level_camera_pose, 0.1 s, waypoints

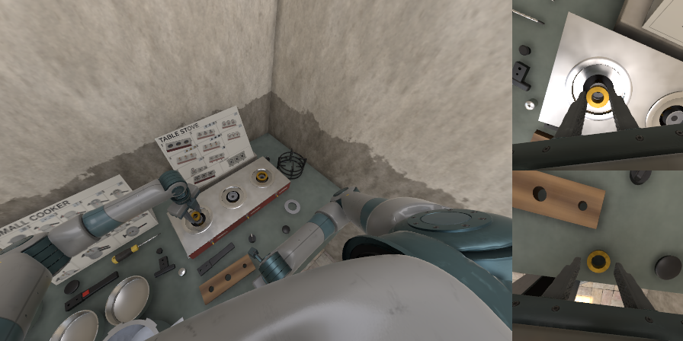R 51 798 80, -1 100 1, 78 0 62, 65. L -272 729 317, 0 100 0, 37 0 93, 41. Base. Camera 853, 0 78 62, 100 0 0
R513699270499600501578500562065 L432682329500600500537500593041 B500500500

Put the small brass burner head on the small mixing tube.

R514709270 L432689329500600500538500593031
